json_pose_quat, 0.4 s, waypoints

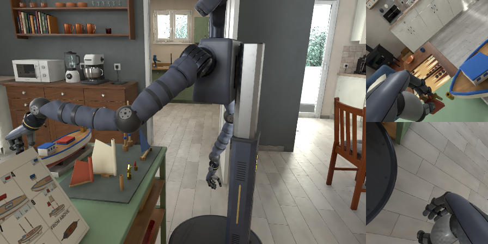R 89 -338 417, -56 -15 -81, 83 -6 -56, 31, tips 15 24 124, 21 70 125, 4 70 125, -12 70 122, -28 73 110. L 633 544 903, 5 0 -100, -98 -21 -4, 3, tips 16 -37 124, 24 -56 125, 7 -55 125, -10 -42 56, -22 -41 51. Base. Camera -252 1135 1286, 36 -89 -27, -93 -38 1
{"right": {"position": [0.089, -0.338, 0.417], "rotation": [0.150, -0.676, -0.670, 0.267], "gripper": 0.031, "thumb": [0.015, 0.024, 0.124], "index": [0.021, 0.070, 0.125], "middle": [0.004, 0.070, 0.125], "ring": [-0.012, 0.070, 0.122], "little": [-0.028, 0.073, 0.110]}, "left": {"position": [0.633, 0.544, 0.903], "rotation": [0.014, -0.777, 0.629, -0.019], "gripper": 0.003, "thumb": [0.016, -0.037, 0.124], "index": [0.024, -0.056, 0.125], "middle": [0.007, -0.055, 0.125], "ring": [-0.010, -0.042, 0.056], "little": [-0.022, -0.041, 0.051]}, "base": [0.000, 0.000, 0.000]}

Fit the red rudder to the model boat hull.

{"right": {"position": [0.089, -0.339, 0.417], "ring": [-0.012, 0.071, 0.122], "little": [-0.027, 0.073, 0.110]}, "left": {"position": [0.648, 0.533, 0.890], "rotation": [0.019, -0.776, 0.630, -0.017], "gripper": 0.000, "thumb": [0.017, -0.053, 0.119], "index": [0.022, -0.049, 0.122], "middle": [0.005, -0.047, 0.122], "ring": [-0.011, -0.043, 0.056], "little": [-0.021, -0.041, 0.051]}}
